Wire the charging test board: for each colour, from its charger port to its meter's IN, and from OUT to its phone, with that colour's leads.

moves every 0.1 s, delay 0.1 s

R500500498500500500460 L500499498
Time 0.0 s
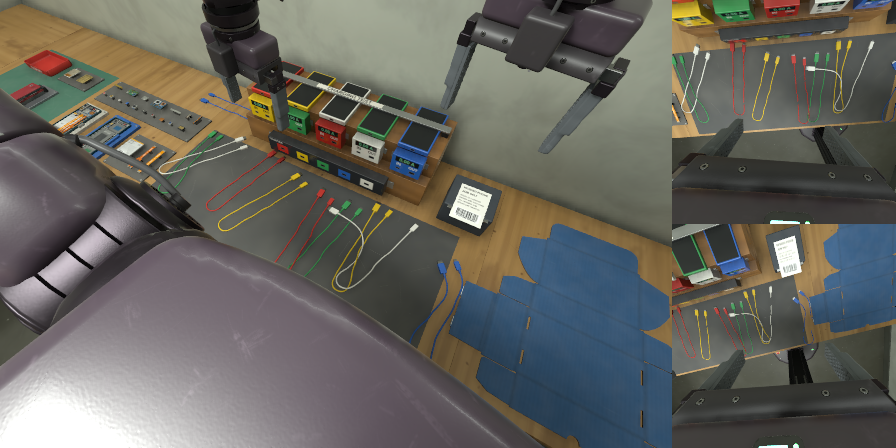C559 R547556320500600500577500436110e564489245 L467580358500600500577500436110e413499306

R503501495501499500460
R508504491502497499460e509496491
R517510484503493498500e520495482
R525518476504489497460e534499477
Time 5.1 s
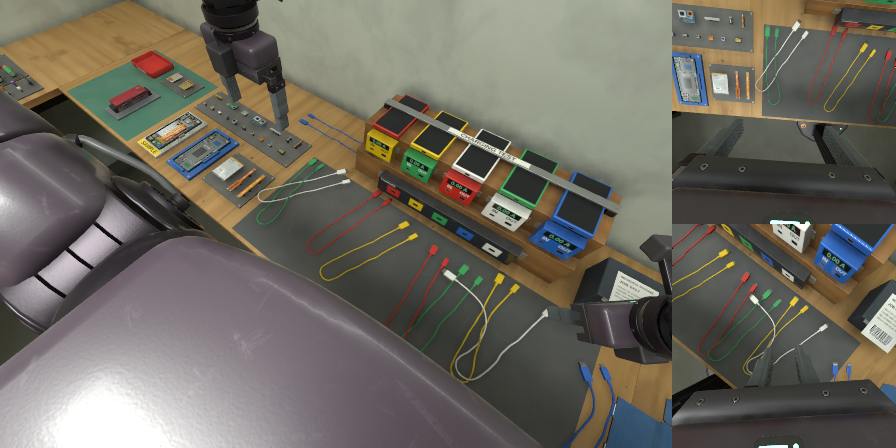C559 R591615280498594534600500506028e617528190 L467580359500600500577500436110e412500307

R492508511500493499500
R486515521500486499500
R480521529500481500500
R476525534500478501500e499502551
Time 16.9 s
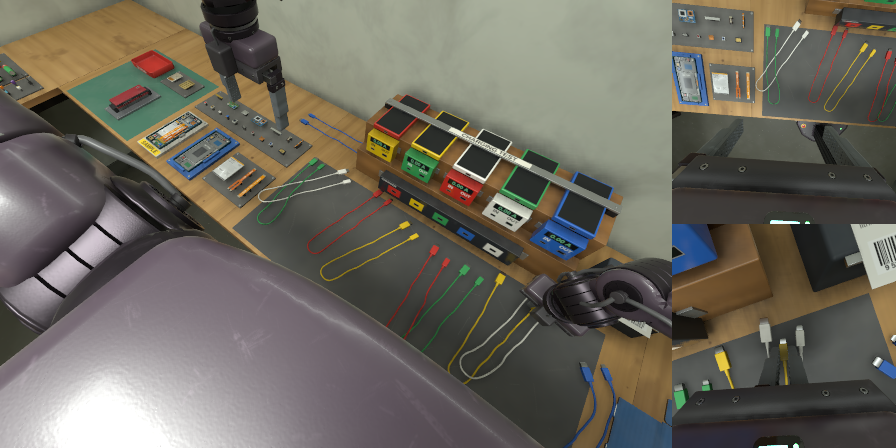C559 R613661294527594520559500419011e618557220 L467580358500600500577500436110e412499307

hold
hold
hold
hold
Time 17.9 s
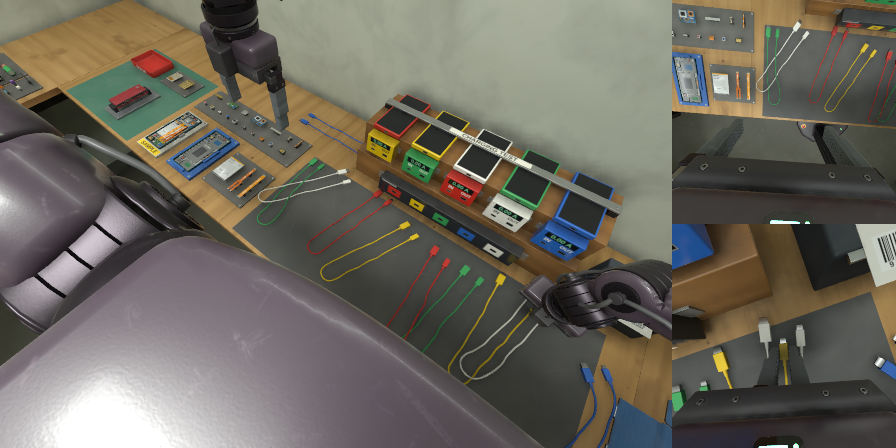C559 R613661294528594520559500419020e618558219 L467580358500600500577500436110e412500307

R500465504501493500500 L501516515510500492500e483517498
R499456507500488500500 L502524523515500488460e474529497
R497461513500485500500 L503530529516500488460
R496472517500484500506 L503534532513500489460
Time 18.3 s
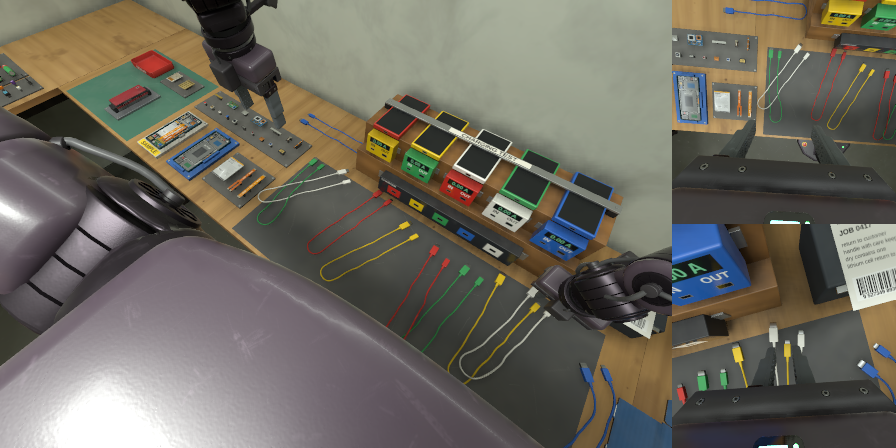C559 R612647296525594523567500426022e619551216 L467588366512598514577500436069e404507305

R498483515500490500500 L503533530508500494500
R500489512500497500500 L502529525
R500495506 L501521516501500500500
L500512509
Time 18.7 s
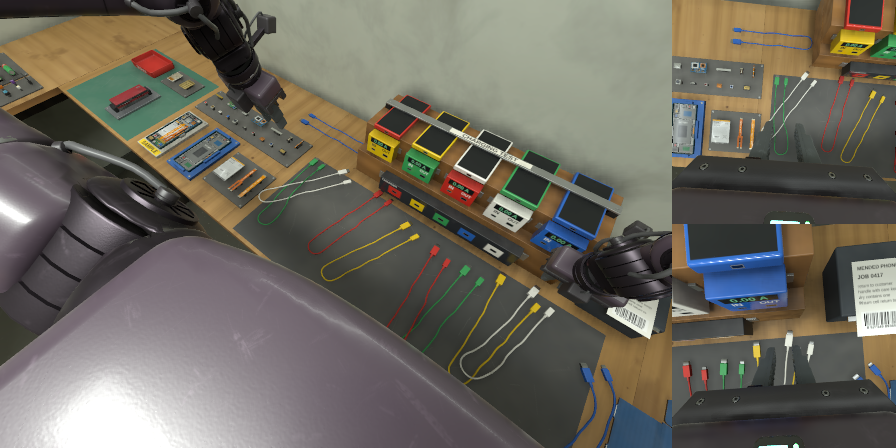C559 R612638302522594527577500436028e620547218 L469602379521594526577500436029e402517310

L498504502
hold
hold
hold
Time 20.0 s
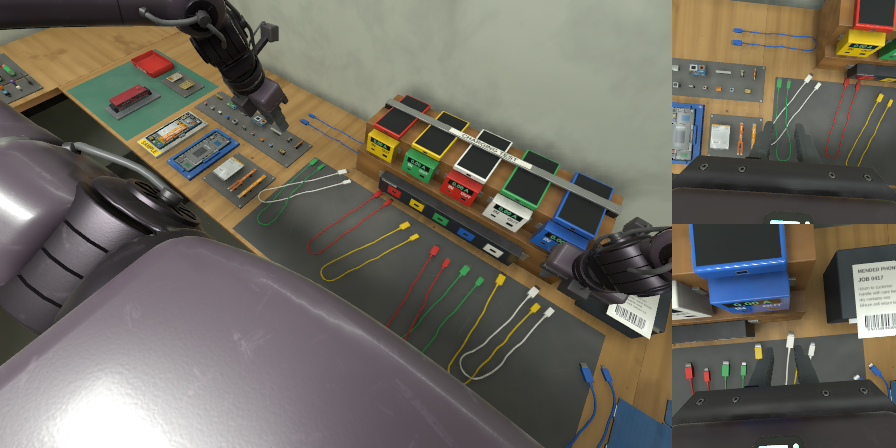C559 R611638303522594527577500436028e619547218 L469605381521594526577500436029e402519312

B493518500
B489529500
B485538500
B483545500
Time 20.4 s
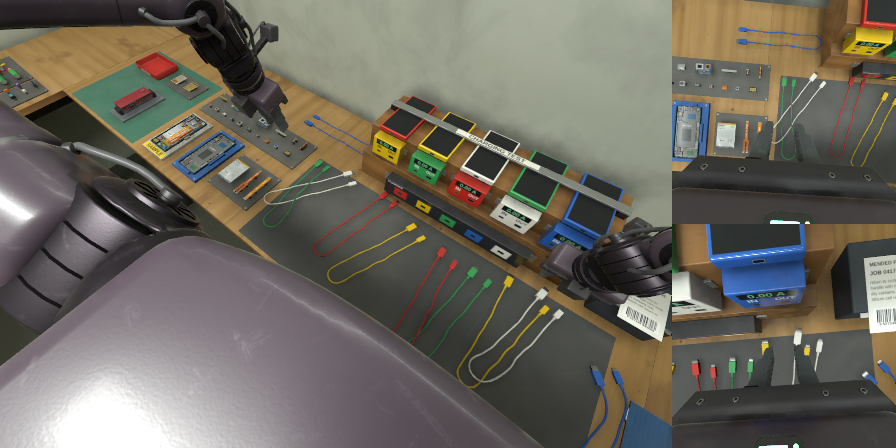C559 R610638303521594527577501436028e617547219 L468605381521594527577501436029e400519313

B481551500
B479555500
B478556500
B478557500
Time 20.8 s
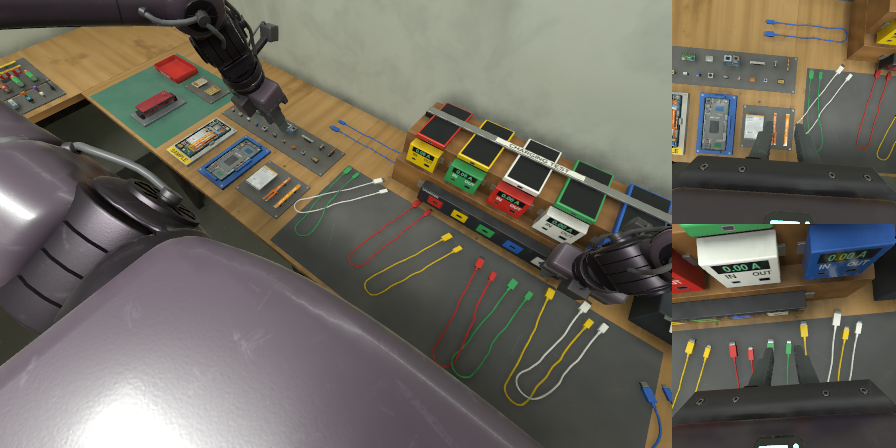C559 R611638303522594527577500436028e619547218 L469605381521594526577500436029e402519312

B479555500
B480552500
B482548500
R502500498 B485541500
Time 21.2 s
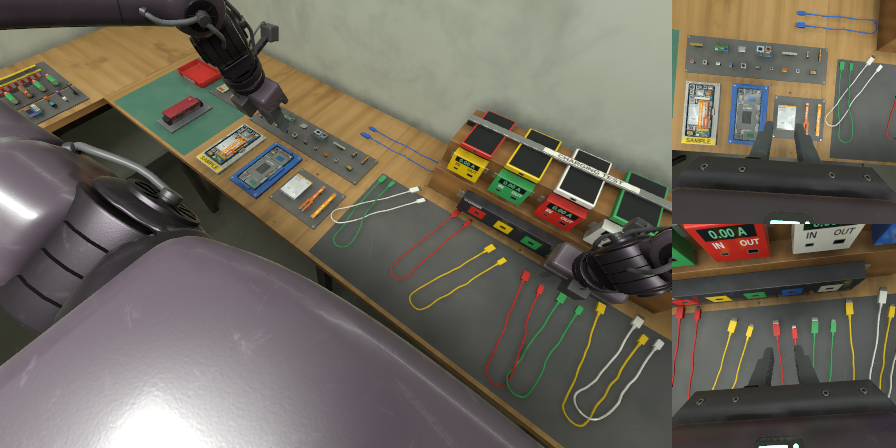C559 R612638303522594527577500436028e620547218 L469605381522594526577500436029e403519312

B487533500
B490524500
B494515500
hold
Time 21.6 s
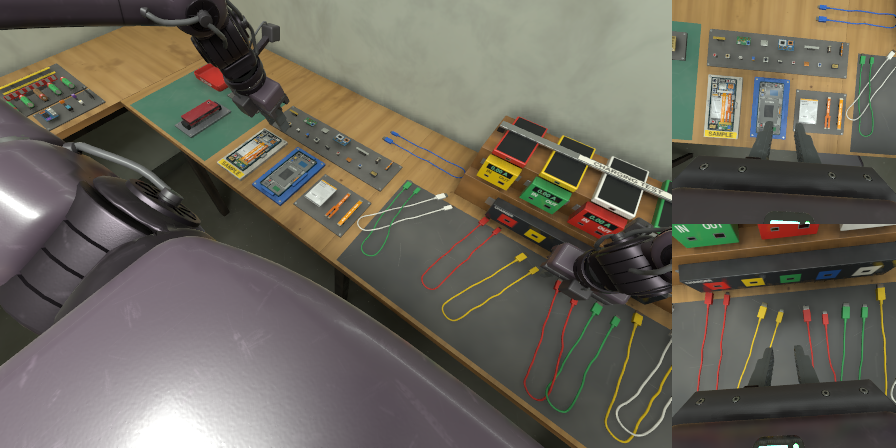C559 R612638302522594527577500436028e621547217 L470605381522594526577500436029e403519312

hold
R502500500 B500500500
R501500505500503500500
R500499514500507500500
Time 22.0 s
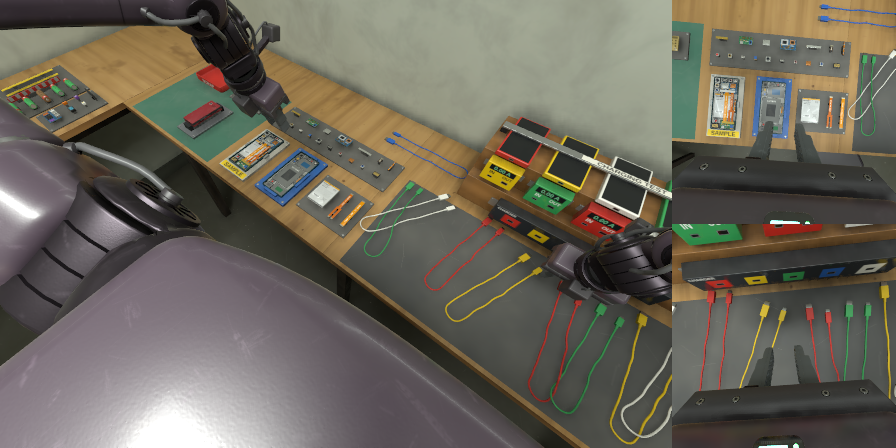C559 R612638303522594527577501436028e619547218 L469605381521594526577500436029e402519313

R504500527500513500500
R509503536500518500500
R510508537500519500500
R509512532500517500500
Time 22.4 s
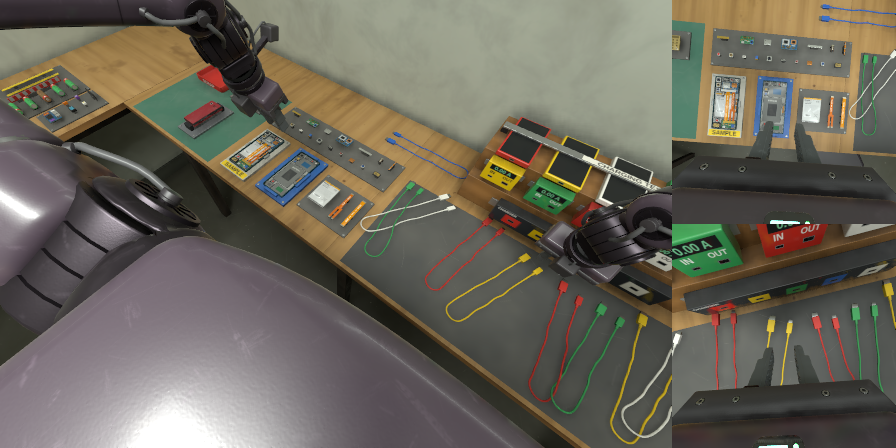C559 R615639314526594522564500423028e615549231 L469605381521594526577500436029e402519312

R506514520500511500500
R503513507500505499500e489506516
R501507500501502499500
hold
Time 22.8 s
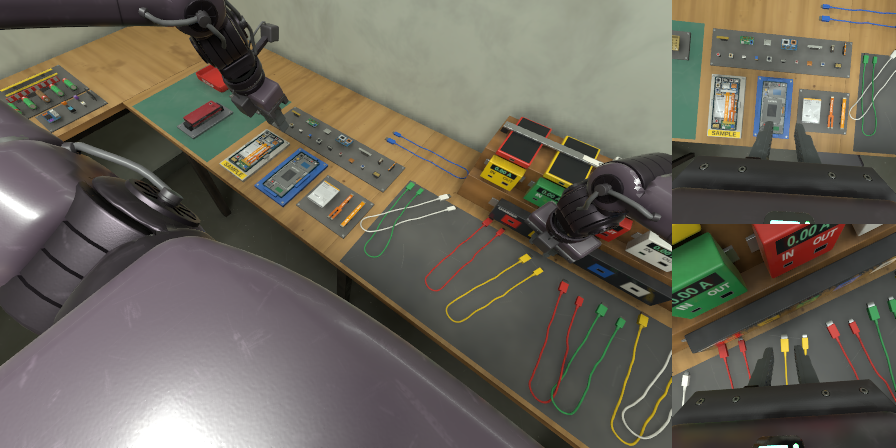C559 R617645323529594516549500413028e608553243 L469605381521594526577500436029e402519312

hold
hold
hold
hold
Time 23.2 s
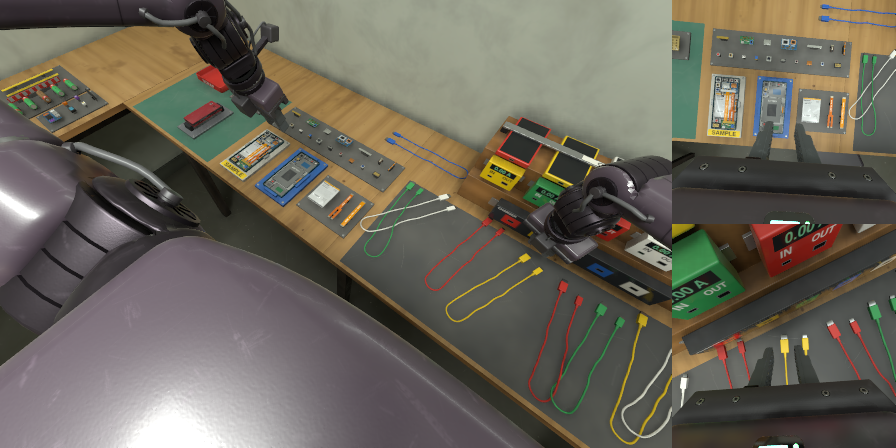C559 R617646324530594517549500413028e608554244 L469605381521594526577500436029e402519312

hold
hold
R500499499
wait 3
R500507498500501500500
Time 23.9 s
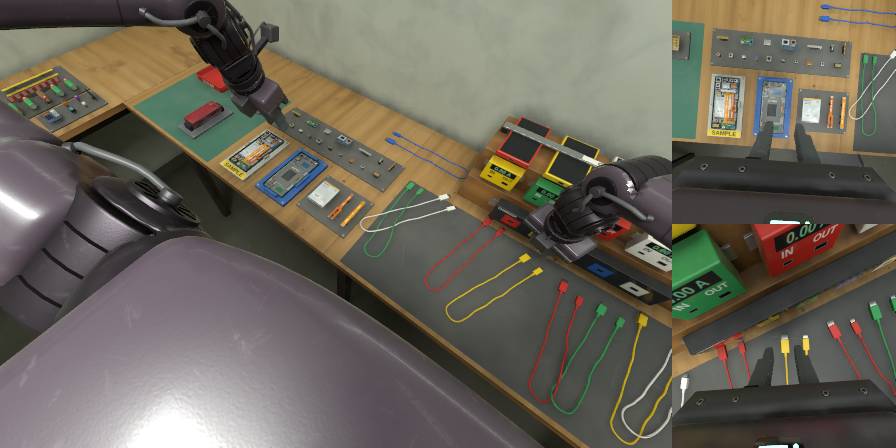C559 R617646324530594517549500413028e608554244 L469605381521594526577500436029e402519312

R501516499
R502523499500502500500
R502525500
R501523499500501500500
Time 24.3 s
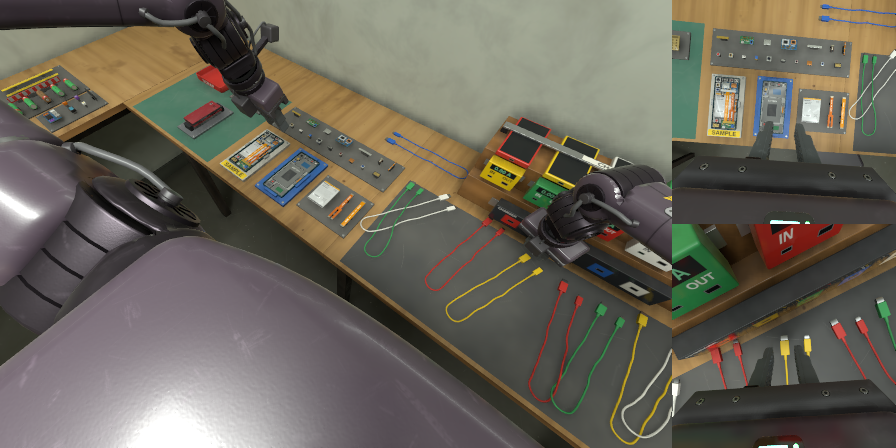C559 R617652324530594516547500412028e607557245 L469605381521594526577500436029e402519312

R501519499e494517503
R501514498e496515500
R500510498
R500504499
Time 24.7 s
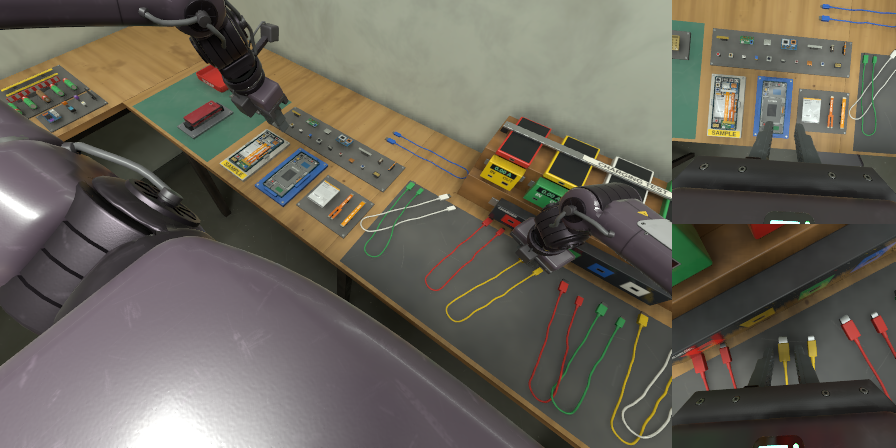C559 R618661324530594515546500411028e604564246 L469605381521594526577500436029e402519312

hold
hold
R500501499500500500472
hold
hold
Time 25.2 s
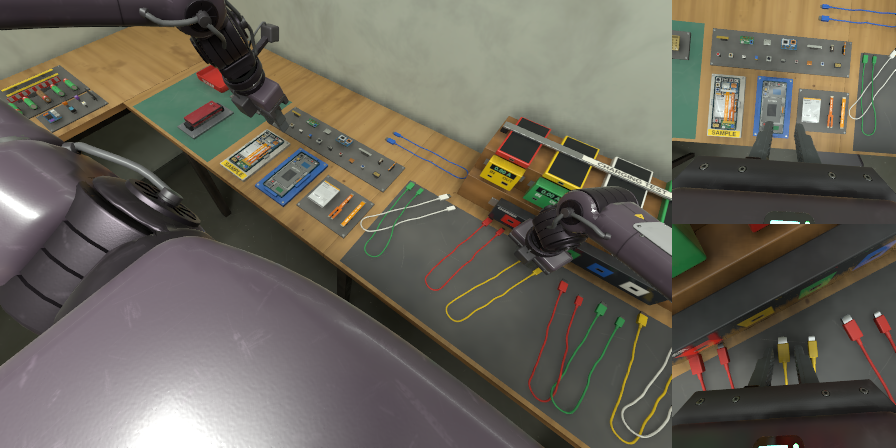C559 R618662325530594516546500411027e604564246 L469605381521594526577500436029e402519312

hold
hold
hold
R500501498
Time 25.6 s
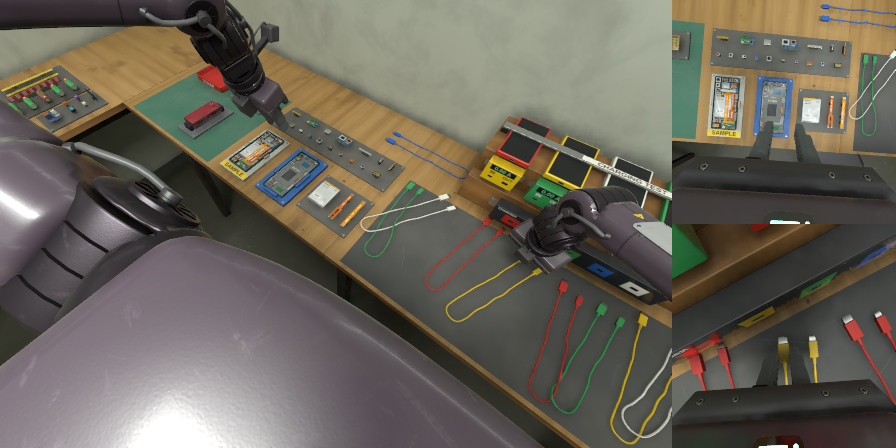C559 R618662325531594516546500411014e604564246 L469605381521594526577500436029e402519312

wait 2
R500492498
R499481498
R498467498501497501500
R497460496500492501500
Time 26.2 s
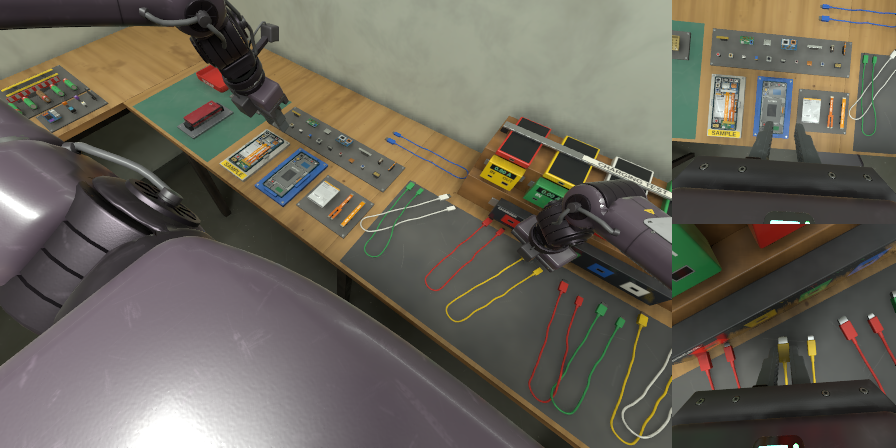C559 R617656324530594516547500412014e605563245 L469605381521594526577500436029e402519312

R494466495500482500500e512479487
R492479496500476500500e511483486
R496500499500478500500e506495491
R501517504500485500500
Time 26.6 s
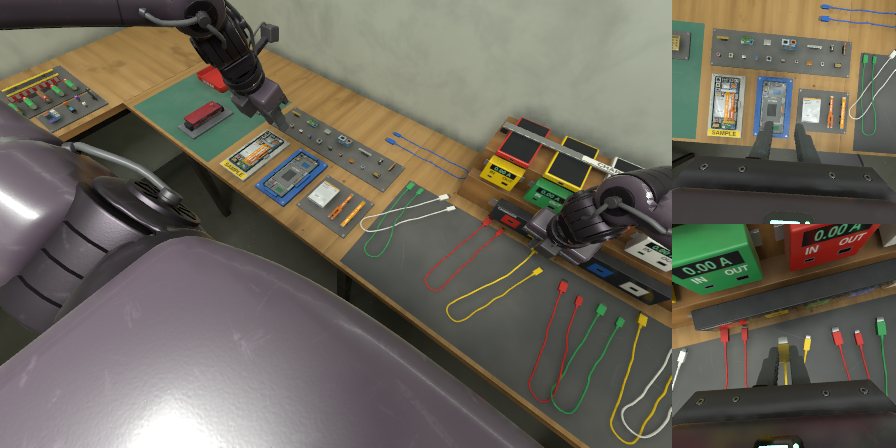C559 R615645324524594524569500428014e611554239 L469605381521594526577500436029e402519312

R503521505500492500500
R503515504
R502507501
R500501499
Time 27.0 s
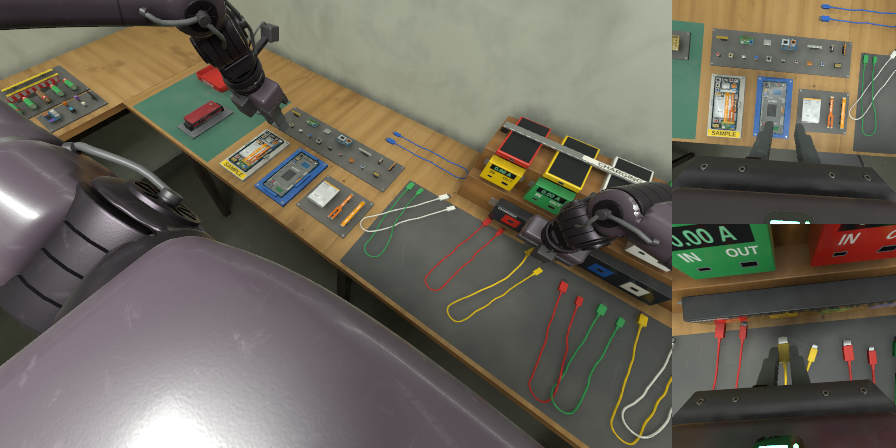C559 R616652325522594526577500436014e610557239 L469605381521594526577500436029e402519312

hold
hold
hold
R505500502500499500500
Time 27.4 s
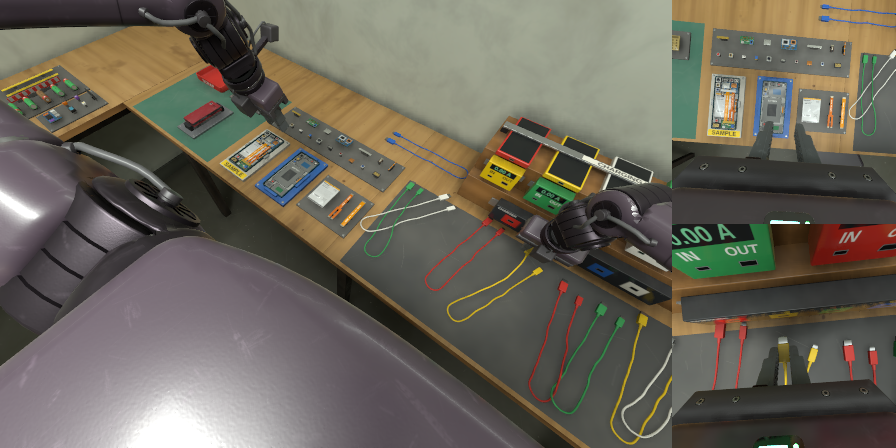C559 R616652326522594526576500436014e610558239 L469605381521594526577500436029e402519312

R509500505
R510499506
R509499506501500500500
R506499505
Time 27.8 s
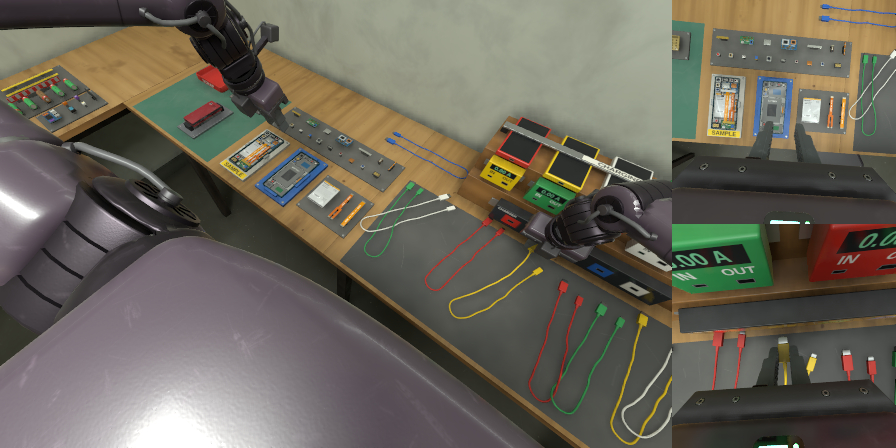C559 R620652328522594526577500436014e609558241 L469605381521594526577500436029e402519312

R504499503
R503499503
R504499503
R504499503
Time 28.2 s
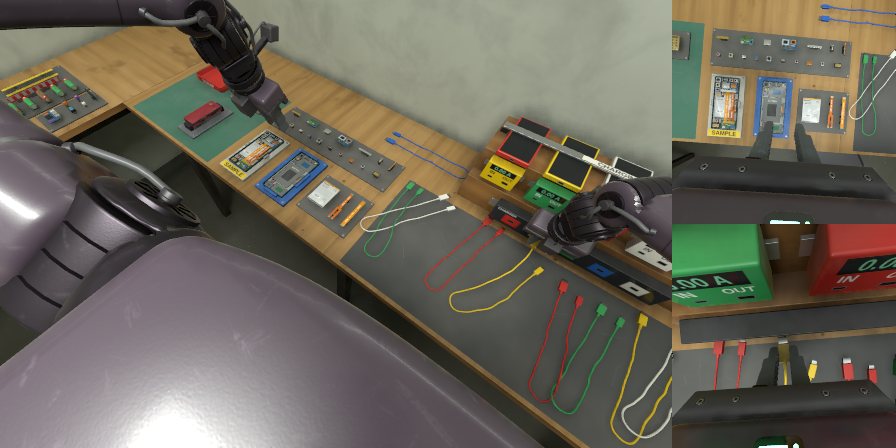C559 R621653331521594527577500436014e608558242 L469605381521594526577500436029e402519312

R504499503
R505499504
R506499505
R507499506501500499500
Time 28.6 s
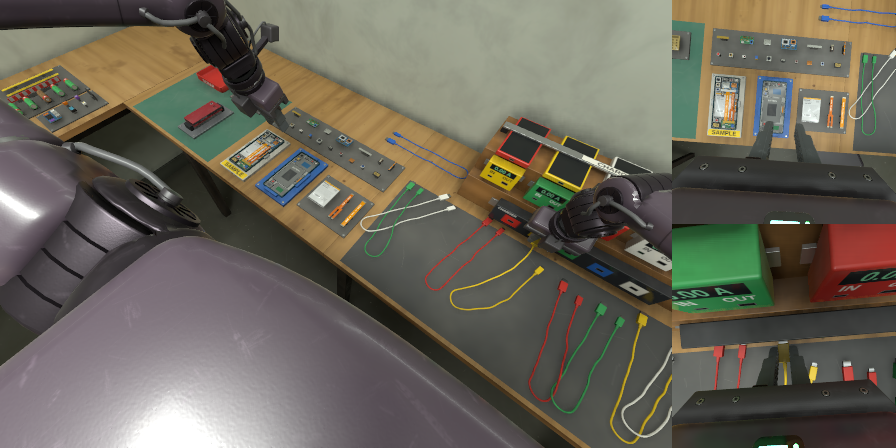C559 R623653332521594526577500437014e607559245 L469605381522594526577500436029e402519313

R508499507
R506499505
hold
hold
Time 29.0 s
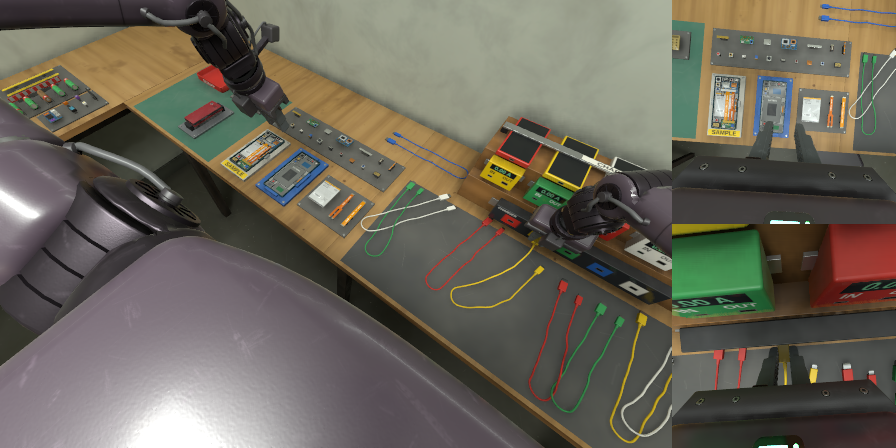C559 R624653333521595525577500437014e606559247 L470605381522594526577500436029e403519313

R503499501502500499511
R501499499
R500499498
R499498498
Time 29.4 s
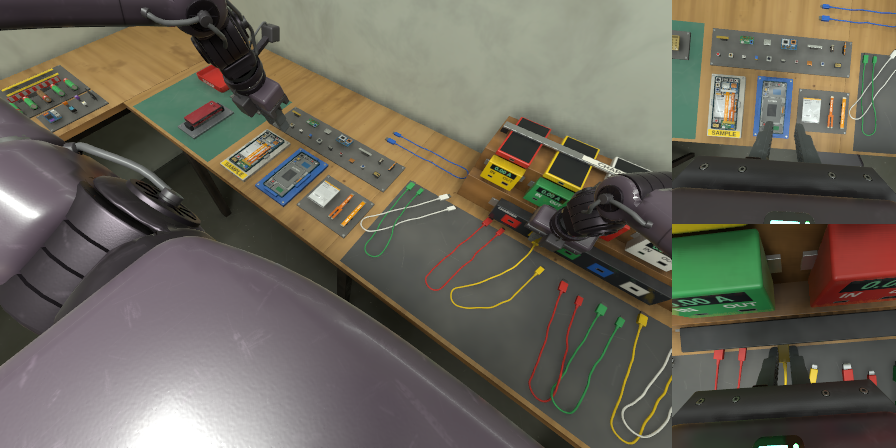C559 R623653332521594526577500437014e607559245 L469605381521594526577500436029e402519313

R498491495e503493497
R496482490500502500500e506488493
R497474479500508499500e511486485
R500472469501513499500e514486479
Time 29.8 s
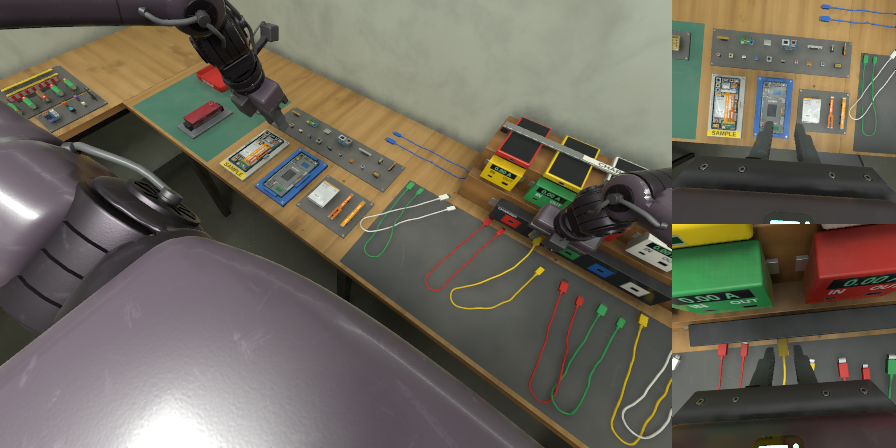C559 R622647329522594526575500434025e609556242 L469605381521594526577500436029e402519312

R504483467501516500500e511494481
R506497471500517500500
R505507482500512500500
R502511492500506500500
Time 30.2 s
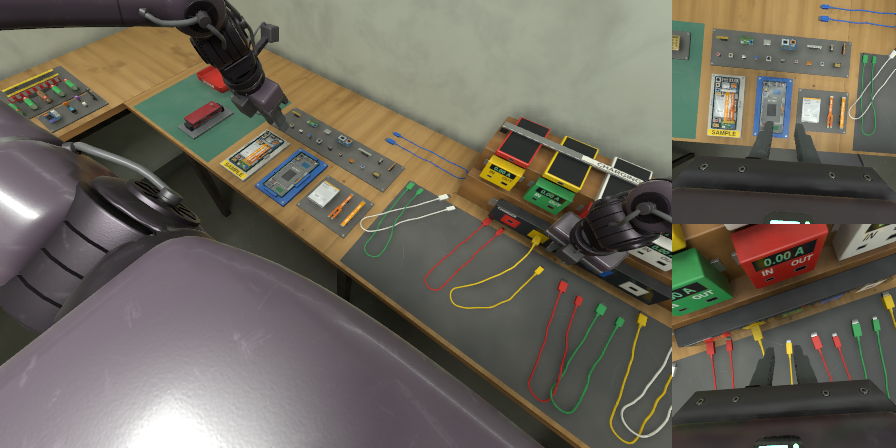C559 R623642317529593521558500419025e614553234 L469605381521594526577500436029e402519313

R501509496
hold
R500499498
hold
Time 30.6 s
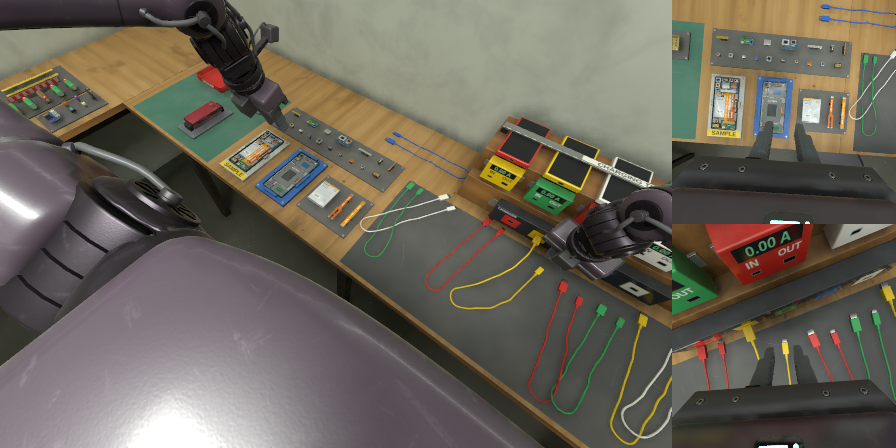C559 R624645316529593520556500417025e614555233 L469606381521594526577500436029e402519312

R500500498500500500509
R500508498500499500500
R501516497499498500500
R501522496499497500500
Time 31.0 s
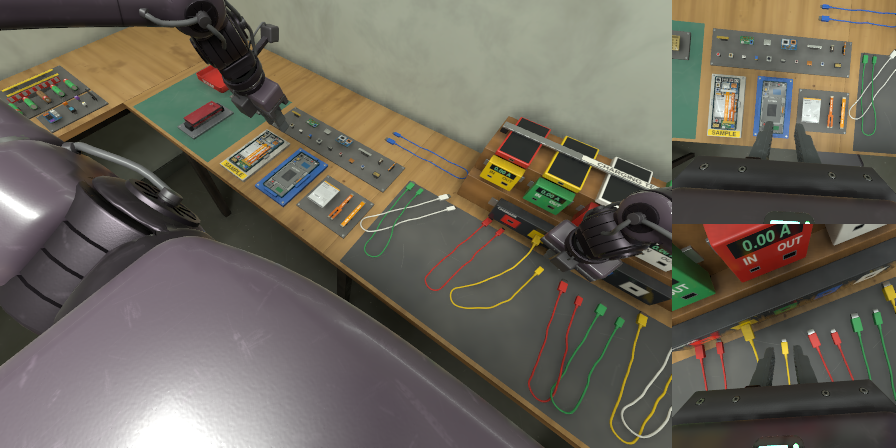C559 R624648316529594520557500418025e614556233 L469605381521594526577500436029e402519312

R501525496500497500500
R500524496500498501500
R500519497e496507506
R500514498500499500500
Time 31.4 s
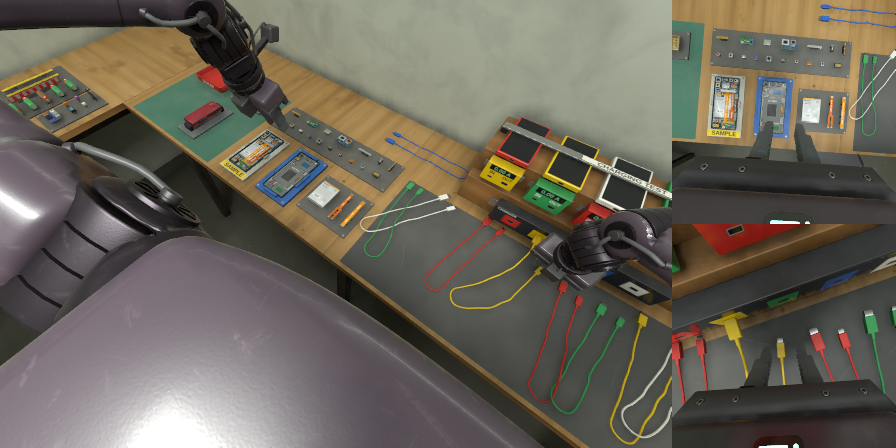C559 R624658315528594520559500419034e613561233 L469605381521594526577500436029e402519312

R501509499
R500505499
hold
hold
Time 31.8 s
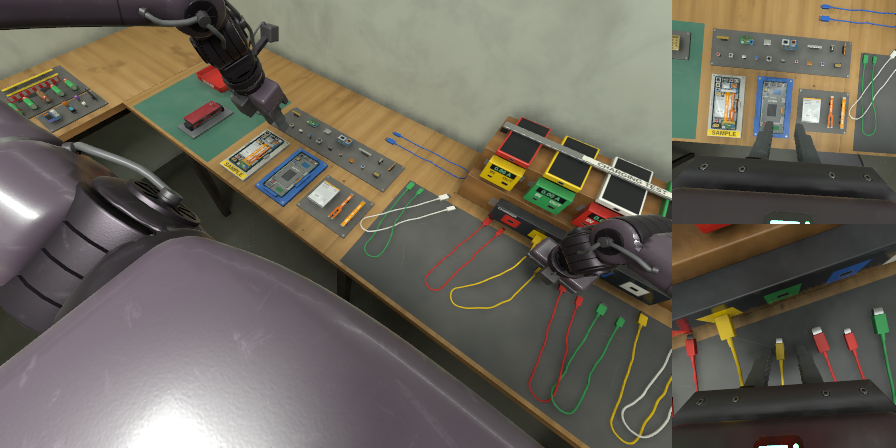C559 R624662315528594520560499420034e612562234 L469605381521594526577500436029e402519312

R500500498500500500466
hold
hold
hold
R500500498
